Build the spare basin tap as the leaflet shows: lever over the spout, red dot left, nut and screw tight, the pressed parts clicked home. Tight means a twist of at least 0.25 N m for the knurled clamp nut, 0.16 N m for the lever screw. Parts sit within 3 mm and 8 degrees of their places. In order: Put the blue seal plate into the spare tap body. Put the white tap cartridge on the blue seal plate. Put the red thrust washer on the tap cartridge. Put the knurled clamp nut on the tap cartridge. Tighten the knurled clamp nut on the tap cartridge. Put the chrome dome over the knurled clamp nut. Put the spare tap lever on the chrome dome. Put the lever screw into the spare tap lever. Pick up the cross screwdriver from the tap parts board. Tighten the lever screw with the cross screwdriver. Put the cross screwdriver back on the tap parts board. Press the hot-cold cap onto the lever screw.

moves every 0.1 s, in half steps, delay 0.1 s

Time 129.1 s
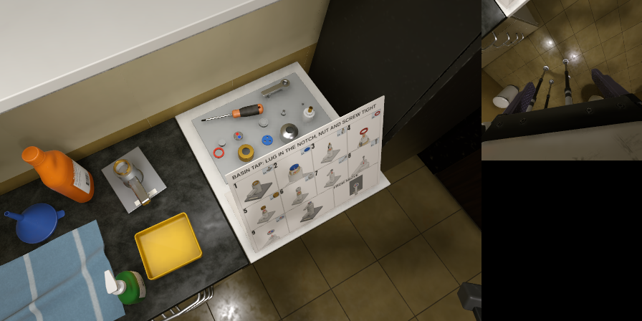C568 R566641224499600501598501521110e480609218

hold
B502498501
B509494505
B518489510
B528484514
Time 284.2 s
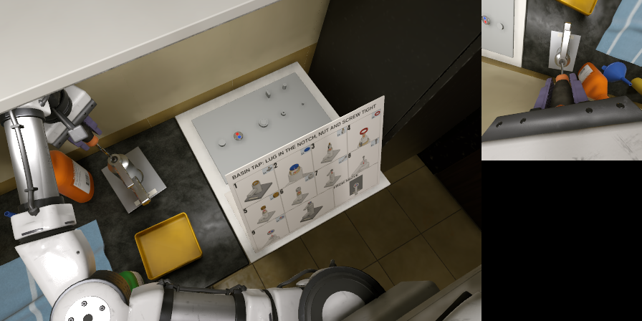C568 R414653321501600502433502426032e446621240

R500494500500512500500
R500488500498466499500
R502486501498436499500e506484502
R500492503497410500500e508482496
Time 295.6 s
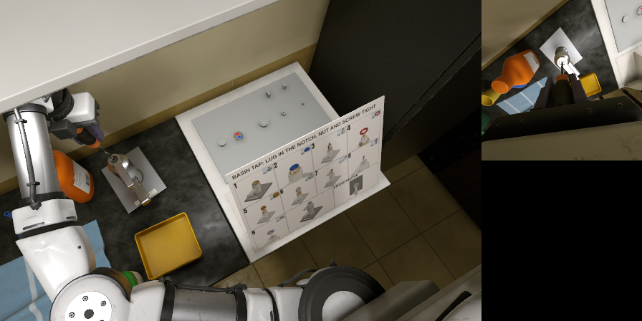C568 R414653322499600500600501495032e447620242

R498506499502618501500e497510498
R498506499503618502500
R498506499503618502500e502494491
R498506499502616501500e503492492
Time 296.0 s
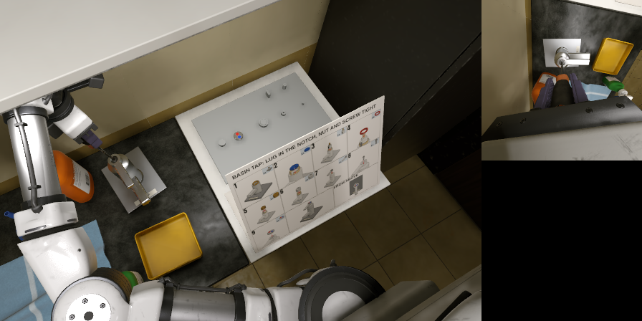C568 R414654322499600501561502420032e446621241

R498506499502616501500e500504497
R498506499502618501500
R498506499502618501500e501496498
R498506499502618501500e504486498
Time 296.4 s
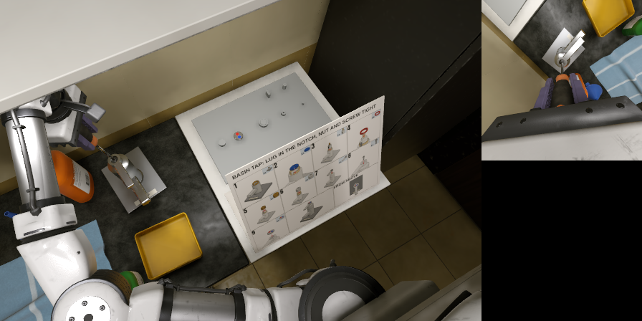C568 R414654322500600502479502402032e446622241

R498506499502608501500
R498504499500568500500
R498502499500522500500
R500498500
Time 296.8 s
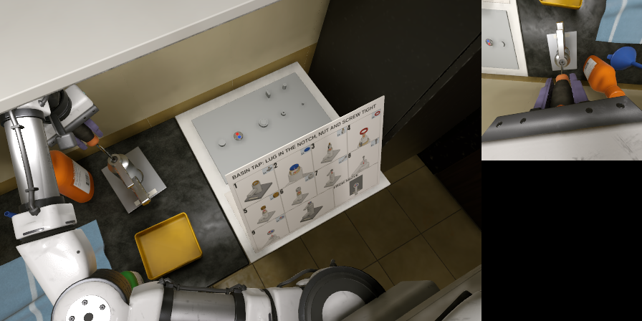C568 R414654321501600502426502433032e446622241

R500496500499496502500
R500494500499496502500
R500494500500490500500e503488500
R500492500498466499500e504486501
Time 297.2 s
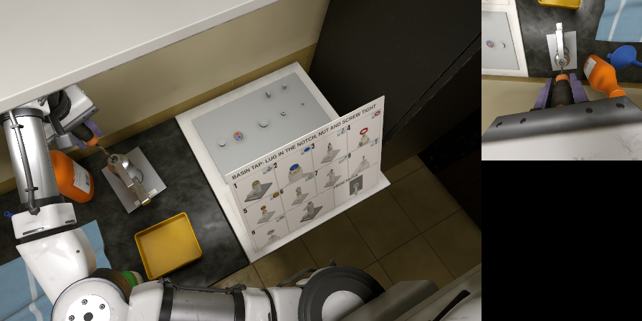C568 R414653321501600501428501430032e446621241

R500490500498438499500e504486501
R502494501497410500500e504486498
R502498501497392500500
R502498501497384500500e506484495
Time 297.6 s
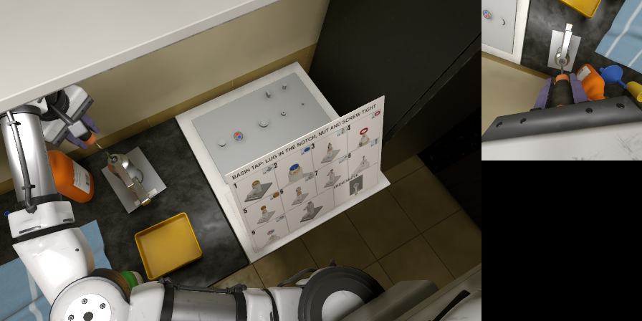C568 R414652321500600501473501404032e447618241

R500500503498382499500e508478499
R500500503498382499500
R499498502498382499500
R500500500496382499500
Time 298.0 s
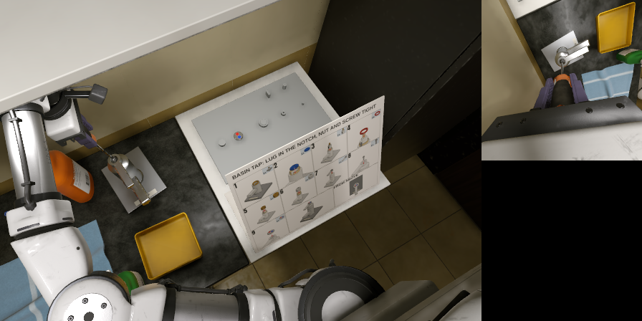C568 R414652322499600501557502418032e448615240

R500500500496382499500e506484505
R499498502497382500500
R499498502498380499500e508480503
R499500502498380499500
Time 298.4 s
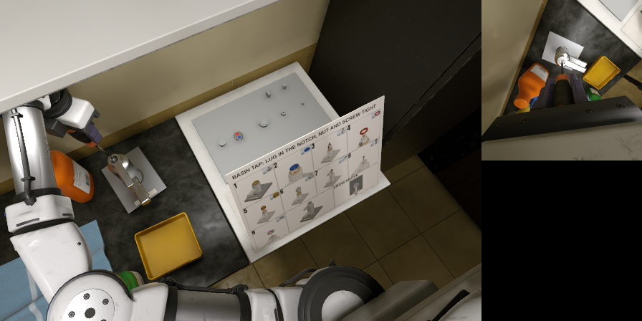C568 R413651322498600500600502492032e450612241

R500500500497382498500e509478504
R500500500497382498500e504492505
R498498499497382500500
R498500499497382500500
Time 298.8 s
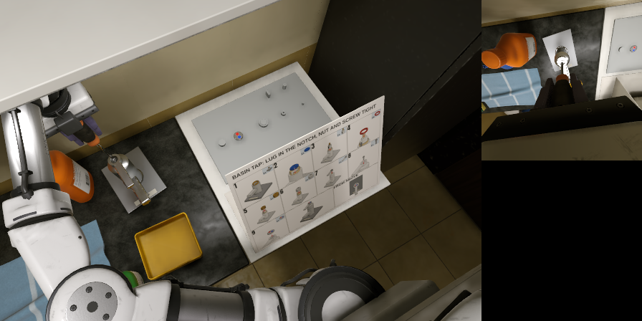C568 R413651322500600499569501573032e451609242

R498500499497382500500
R500500500498382499500
R500500497498382499500e496510499
R500498497497380498500
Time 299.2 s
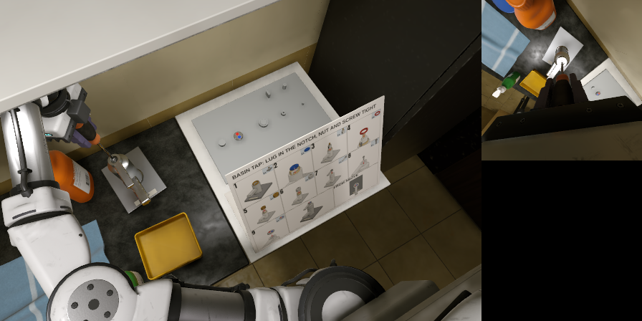C568 R413652322500600499488501599032e451609242

R500500497497388498500
R500498500497430500500
hold
hold
